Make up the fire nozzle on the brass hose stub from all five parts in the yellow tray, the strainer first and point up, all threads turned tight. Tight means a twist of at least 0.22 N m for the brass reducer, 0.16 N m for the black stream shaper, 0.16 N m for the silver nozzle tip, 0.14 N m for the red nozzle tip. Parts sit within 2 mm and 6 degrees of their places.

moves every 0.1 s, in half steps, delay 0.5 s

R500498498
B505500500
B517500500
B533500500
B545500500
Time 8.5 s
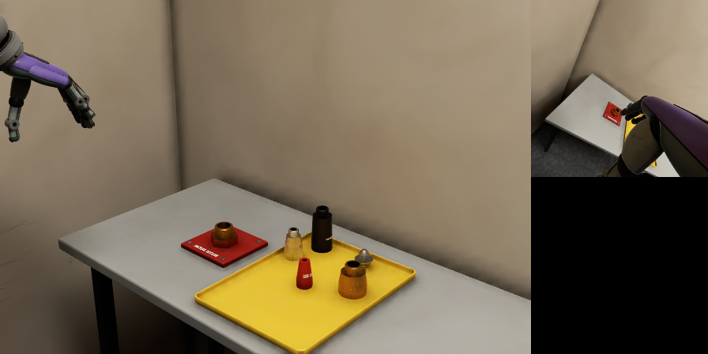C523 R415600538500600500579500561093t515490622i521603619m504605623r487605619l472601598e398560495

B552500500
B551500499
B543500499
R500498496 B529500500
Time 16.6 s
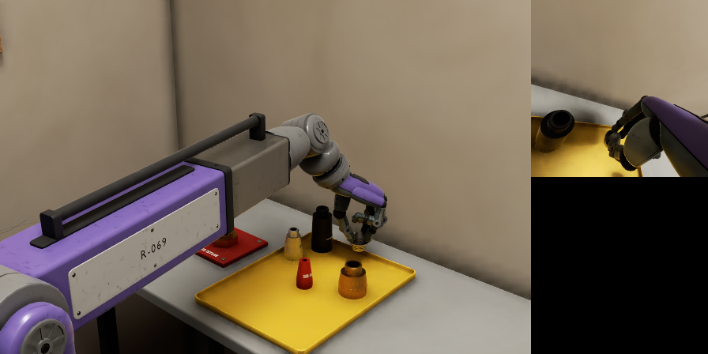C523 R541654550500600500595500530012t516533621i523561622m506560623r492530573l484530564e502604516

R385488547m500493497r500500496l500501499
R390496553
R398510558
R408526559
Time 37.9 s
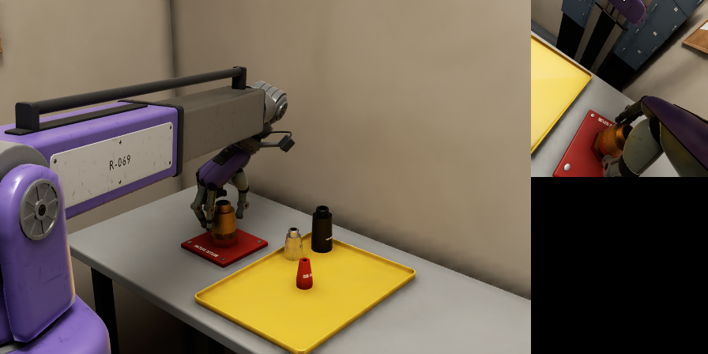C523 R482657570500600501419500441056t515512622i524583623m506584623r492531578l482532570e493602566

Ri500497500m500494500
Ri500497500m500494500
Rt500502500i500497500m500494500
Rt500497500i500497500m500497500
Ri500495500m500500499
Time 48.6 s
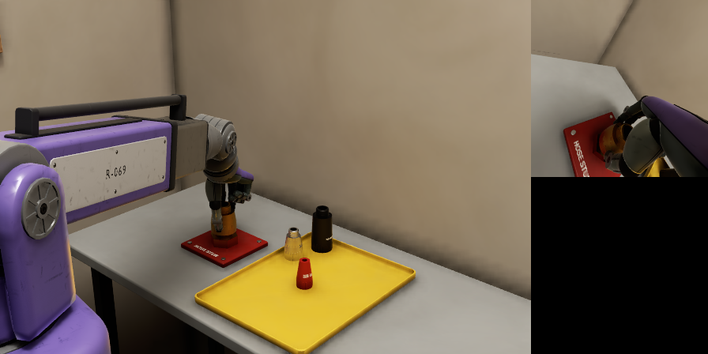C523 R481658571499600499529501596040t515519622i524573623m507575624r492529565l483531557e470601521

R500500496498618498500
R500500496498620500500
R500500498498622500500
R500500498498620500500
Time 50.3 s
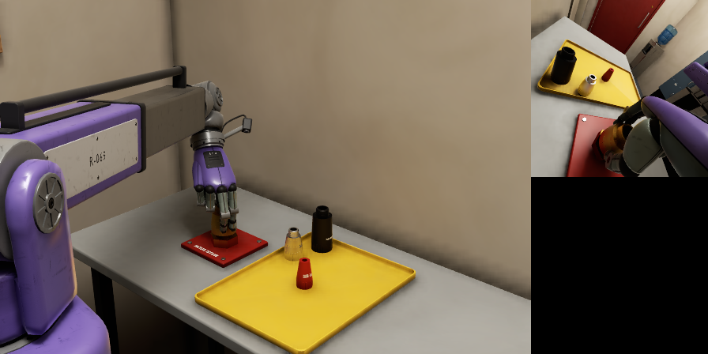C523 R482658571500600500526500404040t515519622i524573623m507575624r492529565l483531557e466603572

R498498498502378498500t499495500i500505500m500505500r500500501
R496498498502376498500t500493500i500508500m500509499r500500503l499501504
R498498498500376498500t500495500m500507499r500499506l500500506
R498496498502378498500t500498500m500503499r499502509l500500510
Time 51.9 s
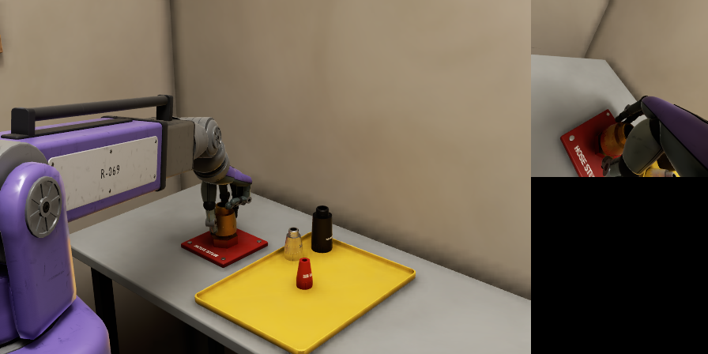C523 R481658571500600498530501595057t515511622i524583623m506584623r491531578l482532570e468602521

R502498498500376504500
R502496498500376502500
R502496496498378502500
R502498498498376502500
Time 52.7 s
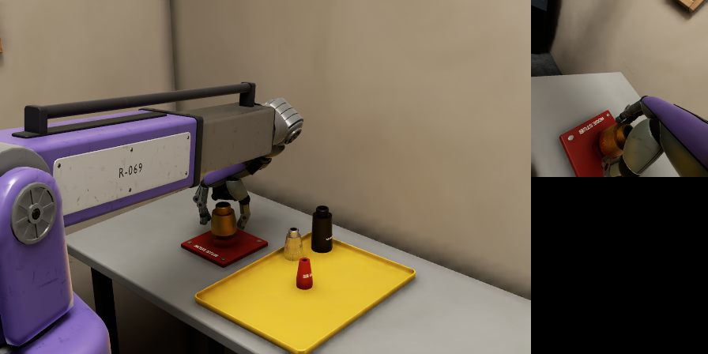C523 R481658570501600501403501525057t515511622i523583623m506584623r491531578l482532570e498603544

hold
hold
R498498496498500500500t500501500
Rt500504500i500496500m500496500
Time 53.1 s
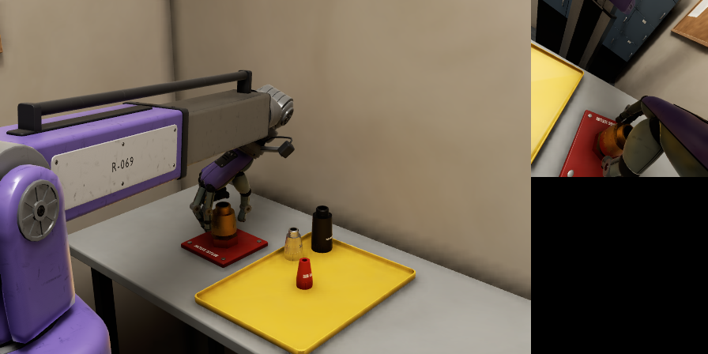C523 R482658570500600501411500454057t515511622i523583623m506584623r491531578l482532570e494603564

Rt500505500i500495500m500495500
Rm500495500
Rt500503500i500495500m500495500
Ri500495500m500495500
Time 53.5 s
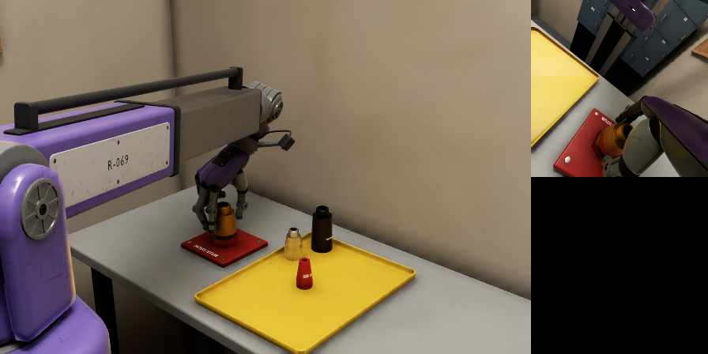C523 R482658571500600501426500432057t515511622i523583623m506584623r491531578l482532570e491603568

Rt500502500i500495500m500495500
Rt500499500i500495500m500495500
Ri501500500m500499500
Rt501510498i500495500m500495499r500499498l501500499
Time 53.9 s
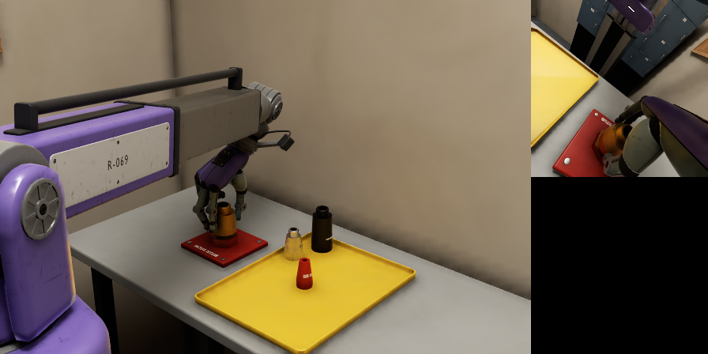C523 R482658570500600500426500432049t515515622i523579623m506579623r491531578l482532570e491603569

Rt502521495i499490499m499490497r500499496l501499496
Rt502528492i498486497m499486495l502499496
Rr500499496l502499496
R500496498500516500500t502528492i498484497m500483495r500499496l502500496
R500496498500542500500r500499496l501499496
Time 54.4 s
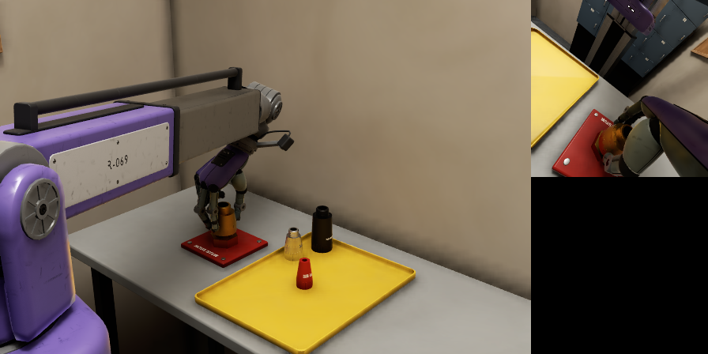C523 R481658570500600500426500432045t515515622i524575623m506575623r491531578l482532570e491603569

R500496498502574500500r500499496l501499496
R500498498502598500500r500499496l500499496
R498498498502612500500
R500498498500616500500r500499496l500500498
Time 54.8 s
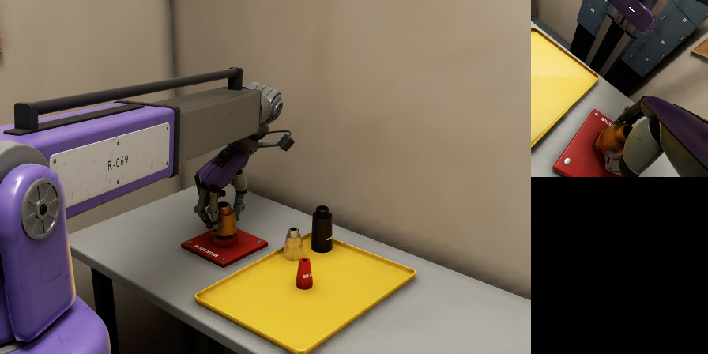C523 R482658570500600500426500433040t515518622i524573623m506574622r492530575l483531566e491603569

R500498498500618500500t503528492r500499496l501501498
R500498498502616500500
R500498498502618498500r500500496l500501499
R500498498502616498500
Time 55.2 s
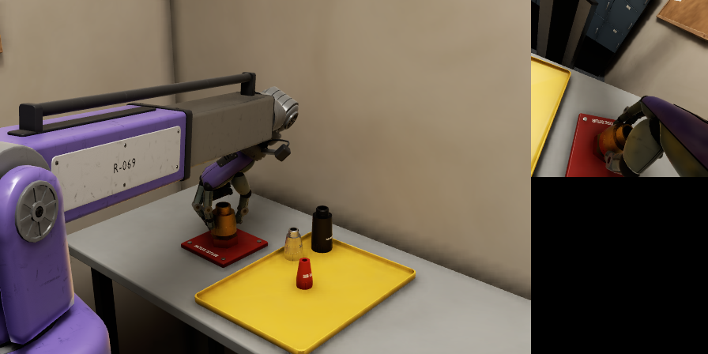C523 R481658570500600500402500480040t514518622i524573623m506574623r492529570l484530560e497603559

R500498498502616498500
R502498496502616498500
R500498496502612498500
R500498496502608498500
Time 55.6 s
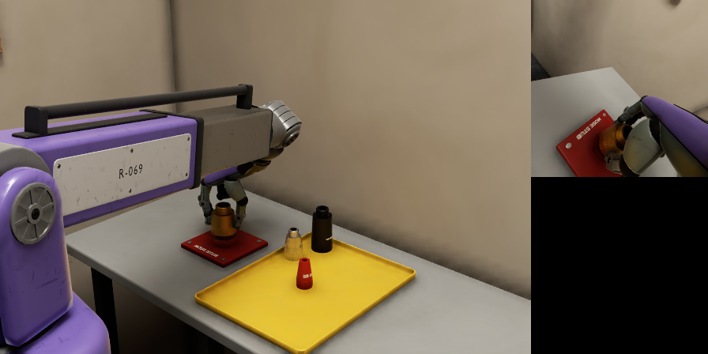C523 R481658571500600499418500557040t514518622i524573623m506574623r492528567l484531558e496603539

R500498496500604498500
R500498496500602498500
R500498496500602498500
R500498496500606498500
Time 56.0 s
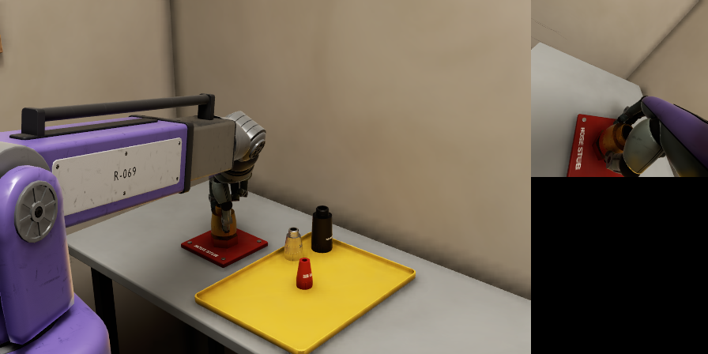C523 R481658571499600499485501599040t515519622i524573623m506574623r492528565l483531557e482602523

R500498498498612498500
R500498498498616498500
R500498496498618498500
R500498496498618500500
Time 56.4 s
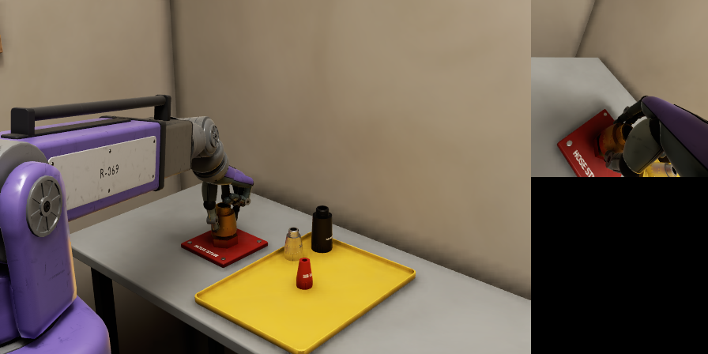C523 R481658571499600500554501584039t515519622i524573623m506574623r492528565l483531557e465602521

R500496496496614500500
R500496498496594500500
R500496498498570500500
R498496496498556500500
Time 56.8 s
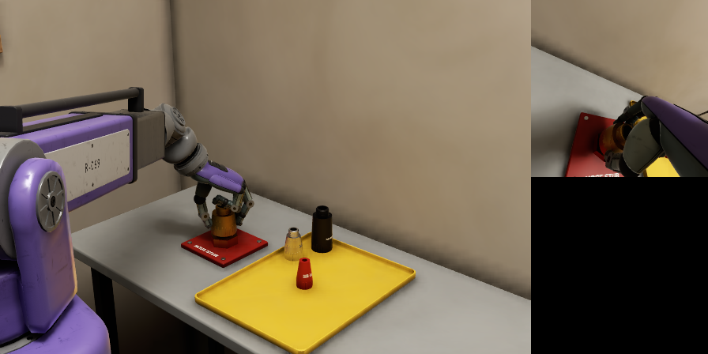C523 R482658571499600501597501522040t515519622i524573623m506574623r492528565l483531557e453602534

R498496496498554500500
R498498496498554502500
R498498496500552502500t508527492i497484497r500501498
R498496496500540502500t511527492
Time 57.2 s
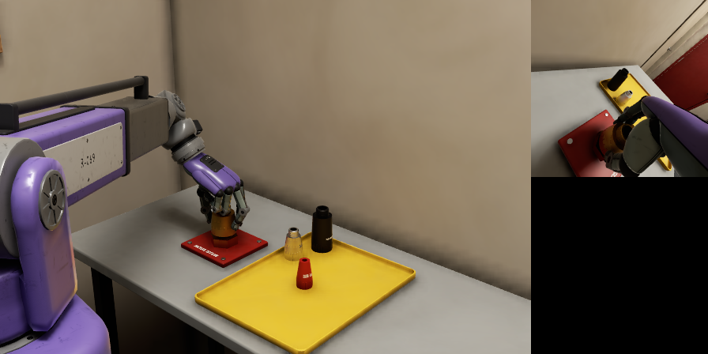C523 R482658571500600501588500453040t514519622i524573623m506574623r492528565l483531557e452603554

R498496496500528500500
R498496496500522500500t515528492r500500498l501500500
R500498498500494500500
Rt517528491
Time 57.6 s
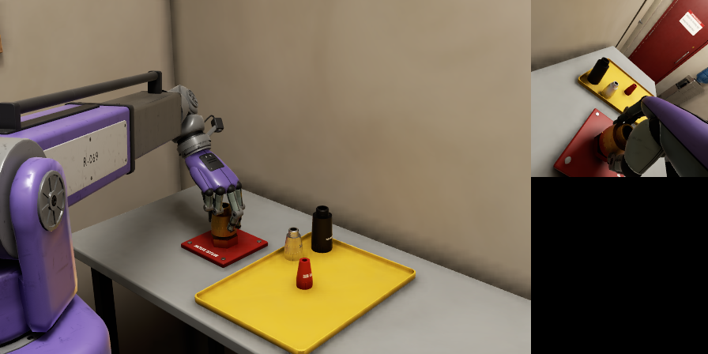C523 R482658571500600500565500424039t509519622i525572623m507574623r492528565l483531557e456603564

hold
hold
Rt516529491i497484497l500500501
Rt510516497i498491499m499491498r500500499
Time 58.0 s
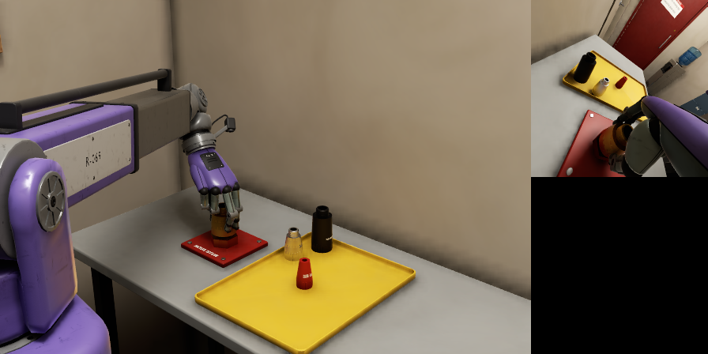C523 R482658571501600500551500414039t507519622i525572623m507574623r492529564l483531557e460603568

Rt501502500i500499500m500499500r500500499l501500500
R500498500500500500500t500499500i500501500m500501500r500500501l501500500
R498498500r499500500
R498486500502494500500t501499500i500501500m500501500r499500500
R498462498502482500500r500500499
R500432498500466500500t501495500i500504500m500504500
R502408498500448500500t503496500i499507499m500505499r500501505l500499505
R510398497500434500500t504498500i499506499m500504499r499501506l499500509
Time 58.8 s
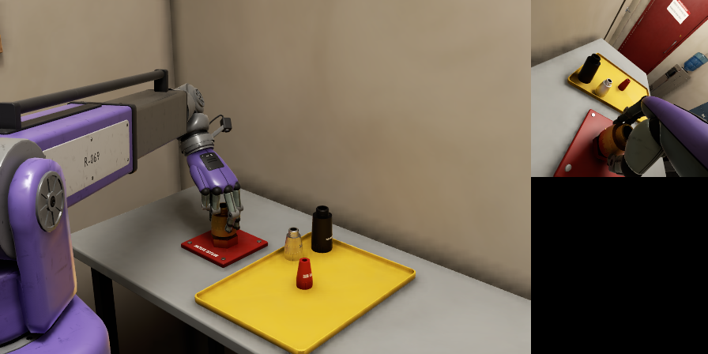C523 R482658571501600500558500418042t508517622i525573623m507575624r493529564l483531556e459603567

R521402494500428500500t504501500i499503500l500500509
R535412493500428500500i499500500r499500503l499501508
R549424491502426500500t502501500m499499500r500501503
R559438490502426500500i500499500r500501503l500502505
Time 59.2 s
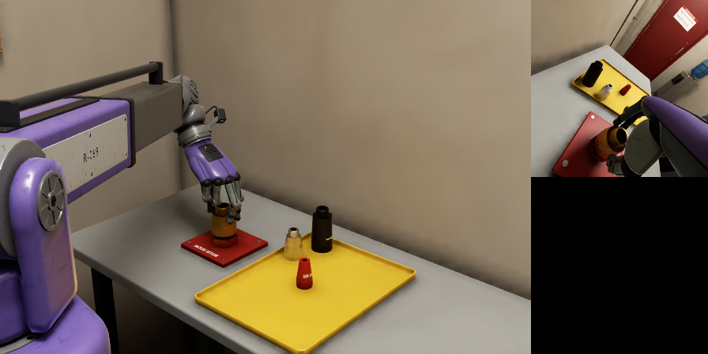C523 R482652571500600500567500426045t509516622i525575623m507577624r492528565l483531556e456597564

R569454489502426498500r500501503l500502504
R577466490502428498500r500501503
R582480488502428498500r500501502
R586490488502428500500
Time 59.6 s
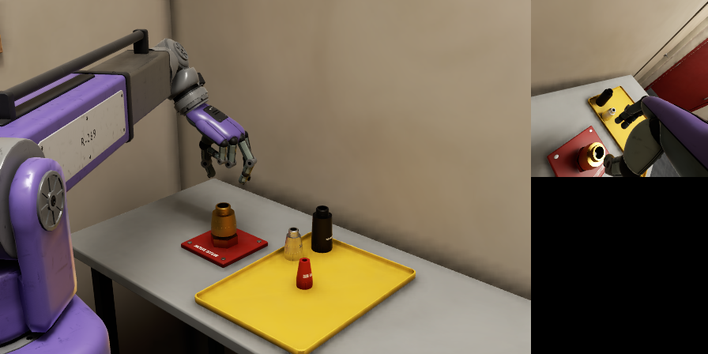C523 R486633571499600500594500465051t514514622i524581623m507581623r492530572l482530564e455581552

R588502489502426500500l501500501
R586516488502426500500
R581536490504426498500
R571558491504428500500
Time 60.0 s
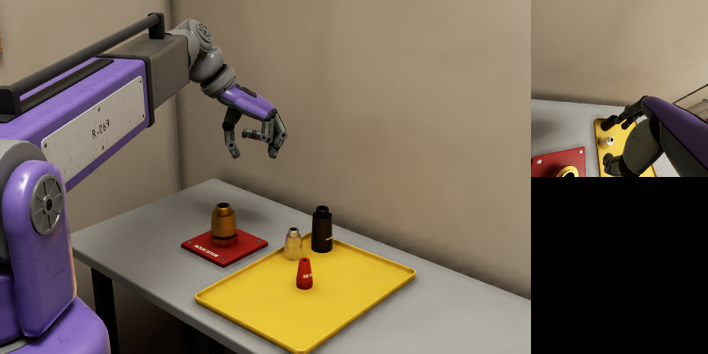C523 R499622569499600500599501517050t515515622i524580623m506580623r492531576l481532569e466572537

R557580492502430500500
R539586494502438500500
R520576496504452500500
R508554497504470500500
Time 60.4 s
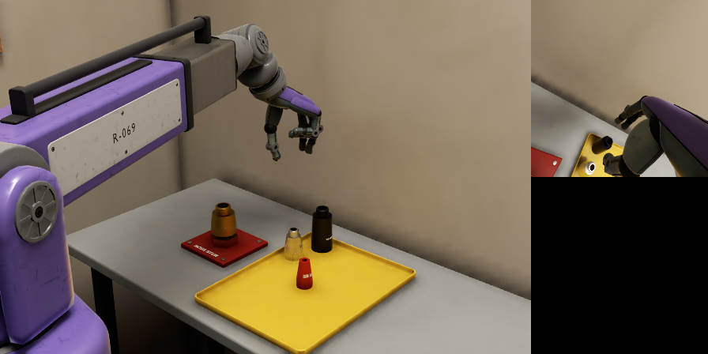C523 R516623568499600499578501563050t515515622i524580623m506580623r492532578l482532570e486572525

R502526496502486500500
hold
R500498496500500502500
hold
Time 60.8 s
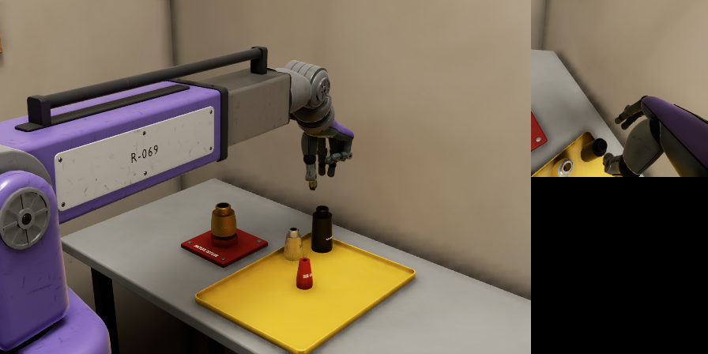C523 R527637567500600499539501592050t515515622i524580623m506580623r492532578l482532570e505584519

hold
R498518500
R498538500
R498550500
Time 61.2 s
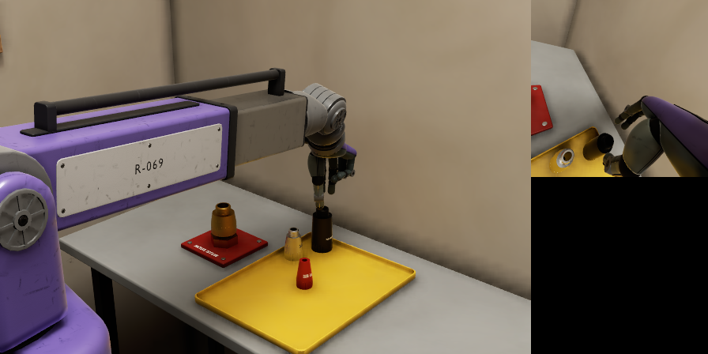C523 R528644567500600500526499597050t515515622i524580623m506580623r492532578l482532570e510591518

R500552498
R498552498
R498548498
R498528498
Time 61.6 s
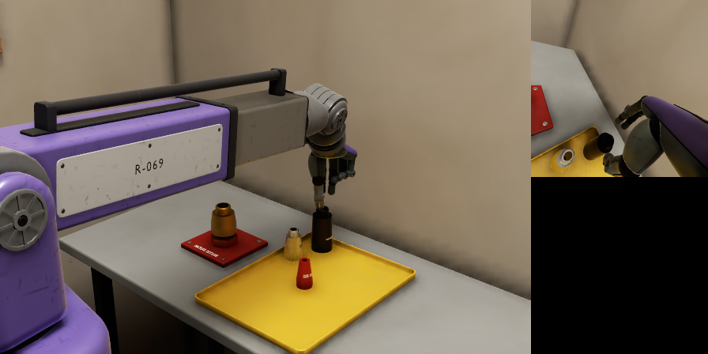C523 R528644567500600500526500597050t515515622i524580623m506580623r492532578l482532570e510592518

hold
R500498496
hold
hold
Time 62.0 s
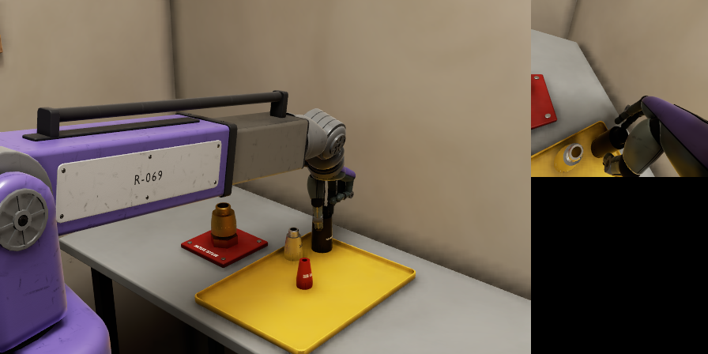C523 R528656567500600500526500597050t515515622i524580623m506580623r492532578l482532570e510601519

Rt500503500i500497500m500497500
Rt500504500i500495500m500495500
Rt500504500
Ri500495500m500495500
Rt500502500i500495500m500496500
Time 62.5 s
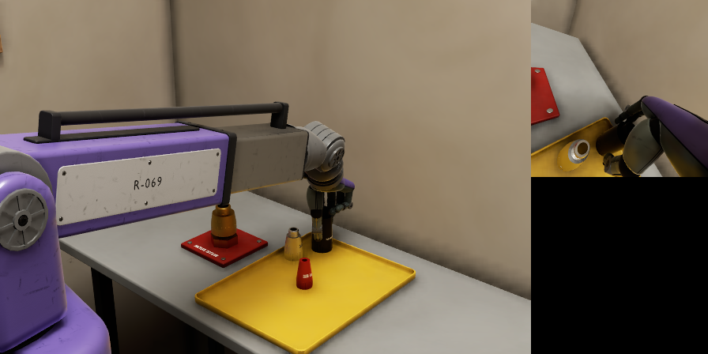C523 R528660567500600500526500597050t515515622i524580623m506580623r492532578l482532570e510604519

Ri500495500m501495500
Rt500503500i500494500m501496500
Rt500504500i500494500m501500500
Rt500505500i500494500m500501500
Rt500501500i500498500m500499500
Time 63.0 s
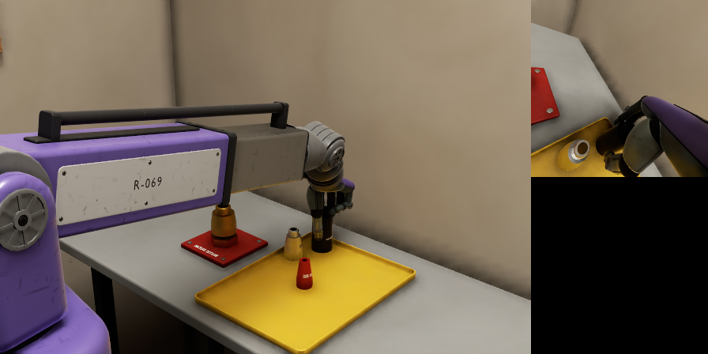C523 R528660567500600500526500597041t515519622i524575623m506575623r492532578l482532570e510604519

Rt501508498i499495499m499495499r500499498l501500499
Rt501515496i498492498m499491498r500499496l501499496
Rt502519494i498489497m499491497l502499496
Rt502518495r500499496l502499496
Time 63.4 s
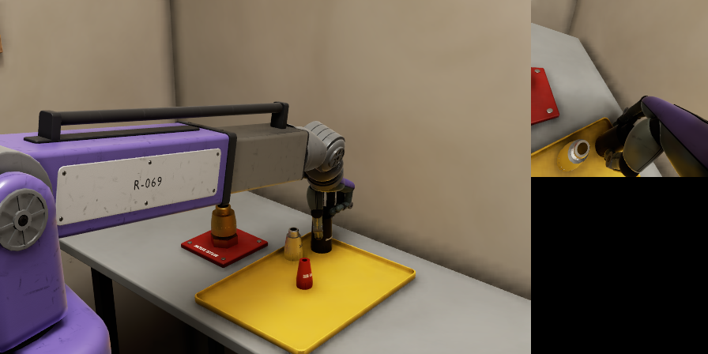C523 R528660567500600500526500597034t515521622i524569623m507571623r492532578l482532570e510604519

R500482498500490500500t501513497i499491498m500493498r500499496l502500496
R500454498500472500500r500499496l501499496
R496428498500452500500t501514496r500499496l501499496
R488410499500436500500r500499496l500499496
R478406500502424500500t501517496i499490499m500493498r500499496
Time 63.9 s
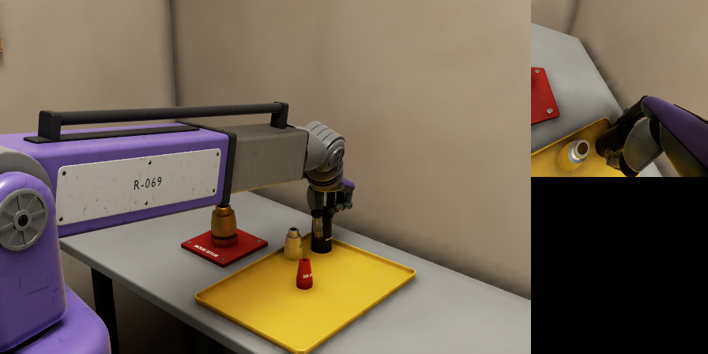C523 R528660567500600500526500597031t515523622i524568623m506569623r492531575l482531567e510604519

R470412501502420500500t502518495i498489498m500492497r500499496
R458426502500420502500t502519494m500491497r500499496l501501498
R447434503500420502500r500500496
R439446504500420502500
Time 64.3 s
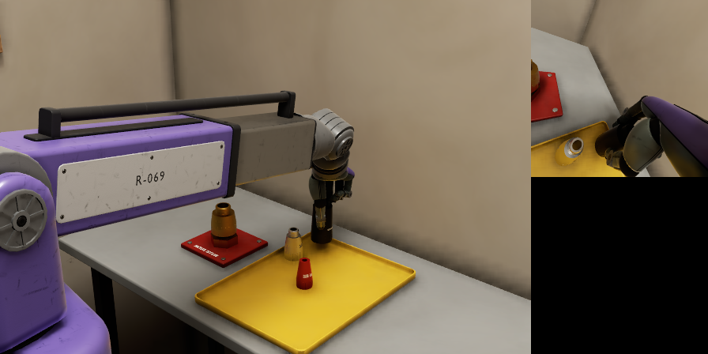C523 R527653567500600500509500600031t515522622i524567623m506569623r492530571l484530562e514598519

R431456505500418502500
R427466505500420502500t502519495r499500497
R425474507500420502500
R421482506498420500500
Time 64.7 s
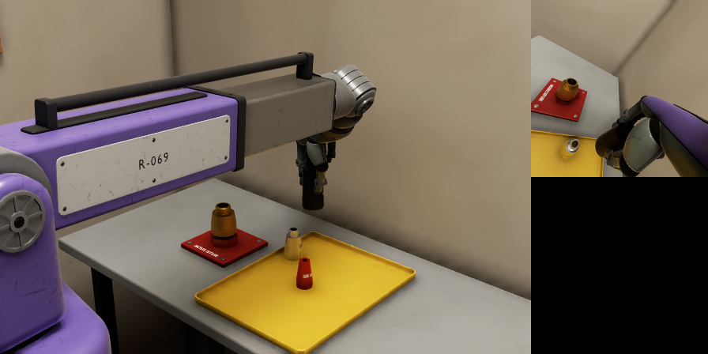C523 R522637567501600500457500590030t515523622i524567623m506569623r492528567l483530559e521584524

R417488506498420500500
R413500505498420502500
R413516507500420502500
R425536507500428500500
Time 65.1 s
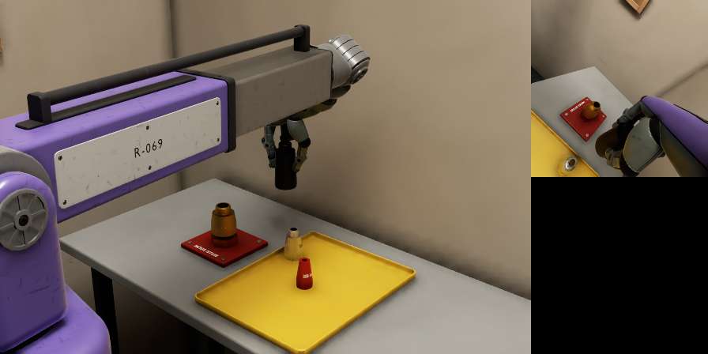C523 R508628569500600501416500554030t515523622i524567623m506569623r492529565l484531557e519577536

R451548503500442500500
R478542500498462500500
R492520499
hold
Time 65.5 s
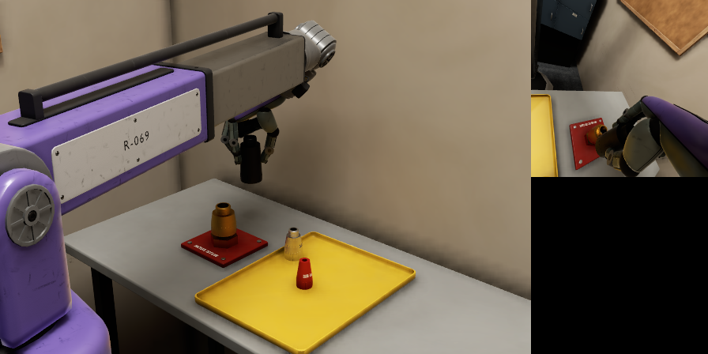C523 R492626570500600501400500502030t515523622i524567623m506569623r492528565l483531557e508575551

hold
R500498496
R499502494
R499506492
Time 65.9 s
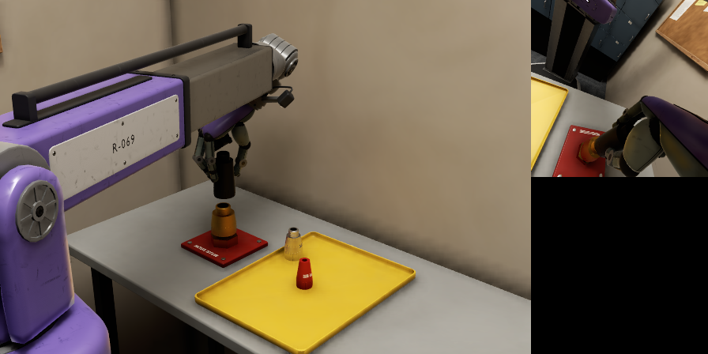C523 R482634571500600501407500463030t515523622i524567623m506569623r492528565l483531557e496583562

R499506492
R499508494
R498508496
R498508496
R500506496
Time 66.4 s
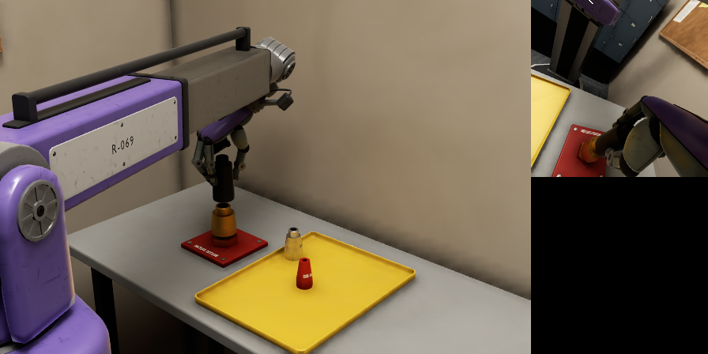C523 R482636571500600500408500460030t515523622i524567623m506569623r492528565l483531557e496584562

R500504498
R500504498
R500504498
hold
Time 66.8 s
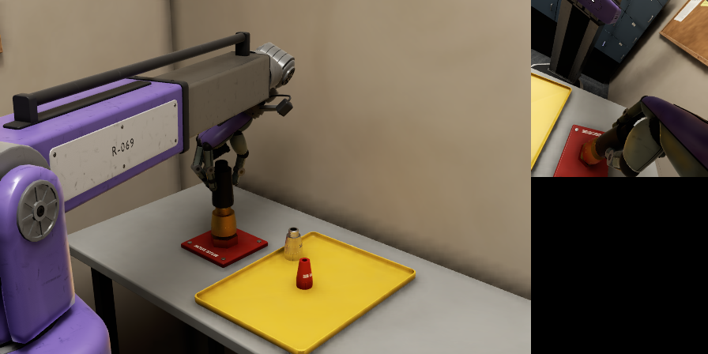C523 R481638570500600500408500460030t515523622i524567623m506569623r492528565l483531557e496586561

hold
R498500496500526500500
R498500496500558500500
R498500498502588500500
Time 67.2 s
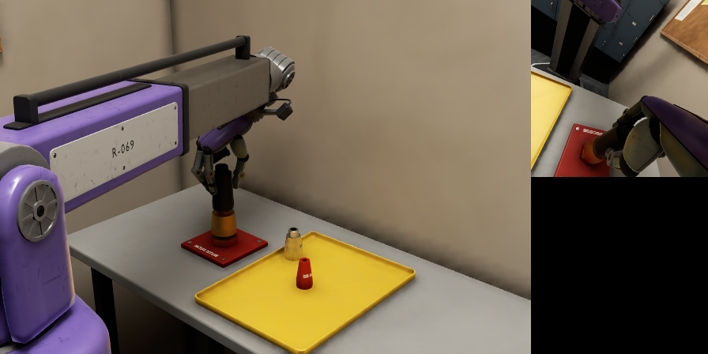C523 R481640570500600500408500460030t514523622i524567623m506569623r492528565l483531557e496588561

R498500498502608500500
R498500498502618502500
R498500498500620502500
R500500498500620500500
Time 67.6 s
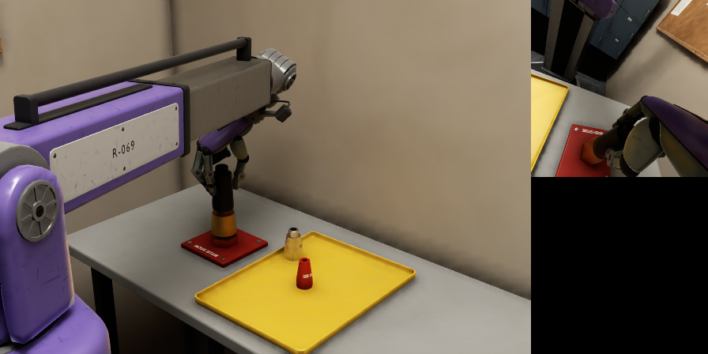C523 R481640570500600500404500470030t513522622i524567623m506569623r492528565l483531557e496588560

R500500498502620500500
R500500498502622498500
R500500498502620498500
R500500498502616498500t505518495i498488497l500501500
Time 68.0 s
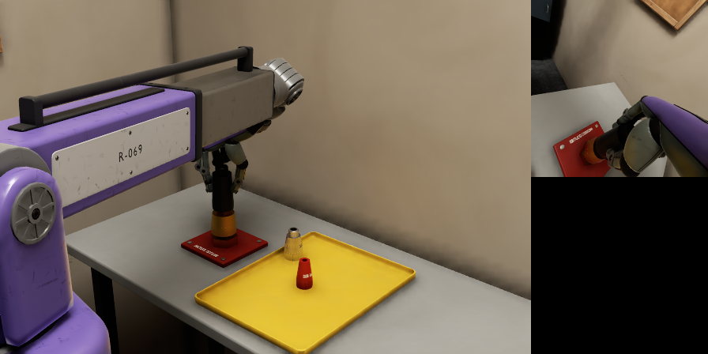C523 R481641571500600500405500533030t513522622i524567623m506569623r492528565l483531557e497588542

R500500498502612498500
R500500498500608498500
R500500496500608498500
R500500496500612498500
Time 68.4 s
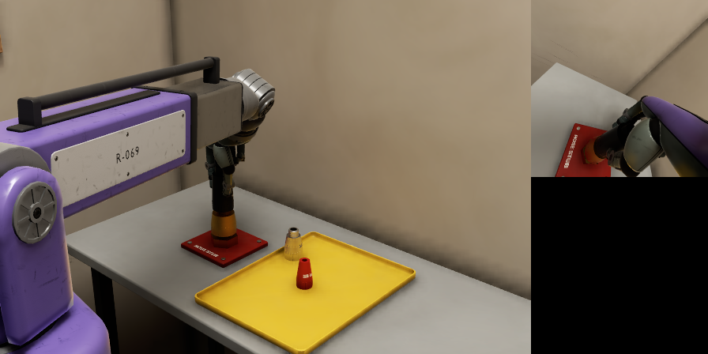C523 R481641571499600499470501595030t513523622i524567623m506569623r492528565l483531557e485588525

R500500496500618498500
R500500498500618498500
R500500498498620500500
R500500496498622500500
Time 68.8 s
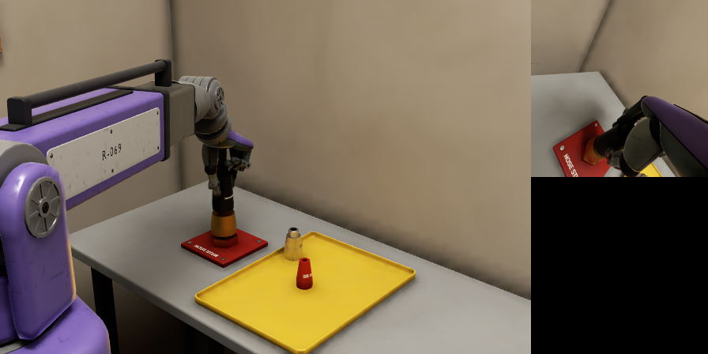C523 R481641571499600500545501589030t514523622i524568623m506569623r492529564l483532556e468587520

R500500496498620500500
R500500496498620500500
R500500496498620500500
R500500496498608500500t500518495m500492498l501499501
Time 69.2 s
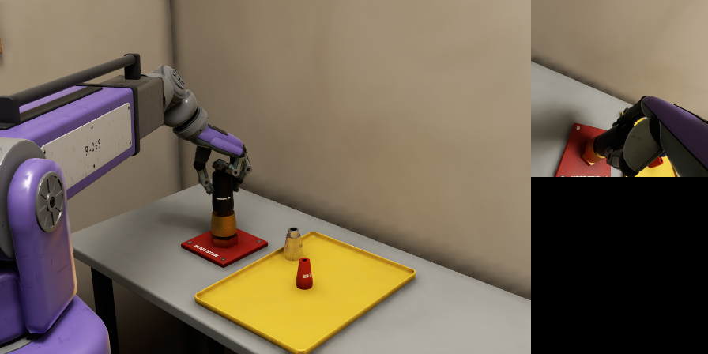C523 R482641571499600501592501539030t516523622i524568623m506569623r492529564l483532556e454588531

R500500496498590502500
R500500498498562502500
R498500498498530502500
hold
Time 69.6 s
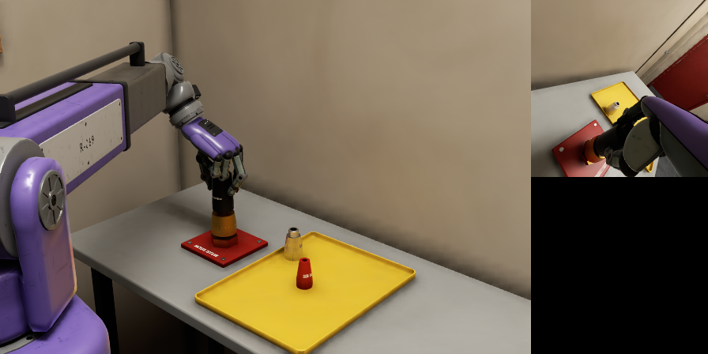C523 R482641571500600502586501449030t516523622i524568623m506569622r492529564l483532556e452588553

hold
R500496498500500500500
hold
hold
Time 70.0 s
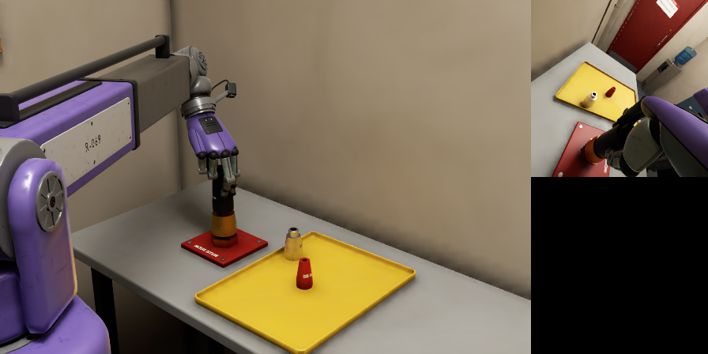C523 R482641571500600501547501412030t514523622i524567623m506569623r492528564l483531556e461588567

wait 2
R498500498t502511498i499494499m500495499r500500499
R498502496500494500500t500501500i500499500m500499500r500500499l500500501
R498502498500472502500t500499500i500501500m500501500r499500500l500500499
R500500498500446502500r499500500l501500500
R500500500502416500500t499500500i500501500m500501500r500500499l501500500
R500498498504396500500t499499500m500501500r501500500
R498498498504384502500t499496500i500504500m500505500
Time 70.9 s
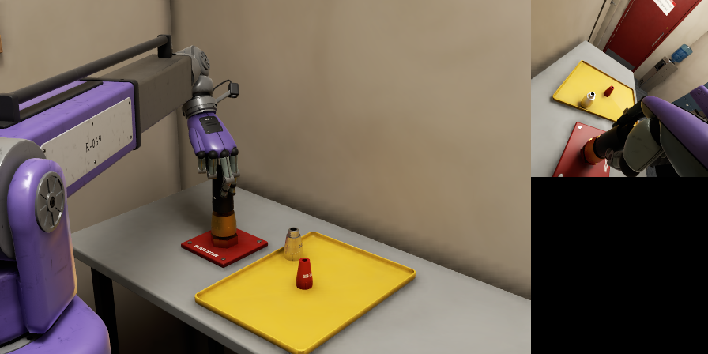C523 R482641571500600500546500411030t514523622i524567623m506569623r492528564l483531556e461588568

R498496498502382502500t500493500i500510500m500510500r500500504l500500505
R498496500502382502500r499502509l500499507
R500496500502382502500t501497500l499501508
R500496498502384502500t501500500m500501500r500501505l500501505
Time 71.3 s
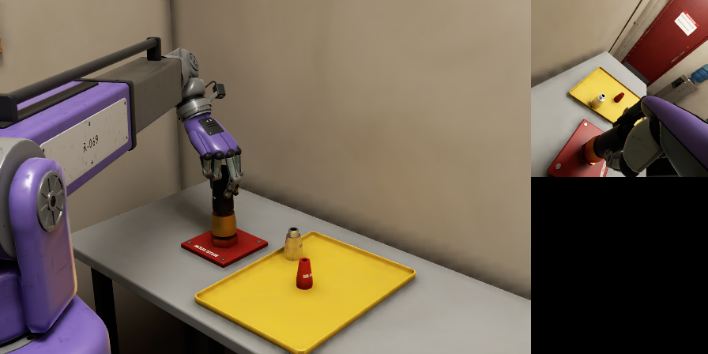C523 R482641571499600500573501431034t515520622i524569623m506570623r491528564l483531556e456588562

R498496498502382504500r500501503l500501503
R498496498502384504500r500501503l500502504
R500496498502382502500r500501504l500501506
R500496498500384502500
